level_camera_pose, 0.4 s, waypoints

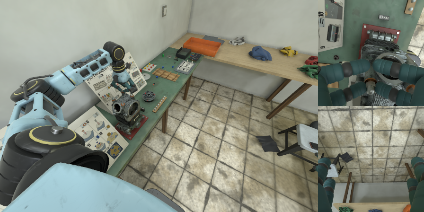R 481 328 57, 17 94 29, -85 0 52, 112, tips 19 -66 131, 19 66 131, -19 66 131, -19 -66 131. L -193 444 504, -1 100 0, 93 1 -36, 2, tips 19 9 107, 19 -9 107, -19 -13 109, -19 13 109. Base. Head 31 49. Camera 1466, 0 75 66, 100 0 0
R620582264517594529415500552112t500500500i500500500m500500500r500500500 L452611376499600500593501464002t500500500i500500500m500500500r500500500 B500500500 E500500

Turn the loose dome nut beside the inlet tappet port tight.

L453611375500600500579500439000t500486487i500520479m500524475r500477475
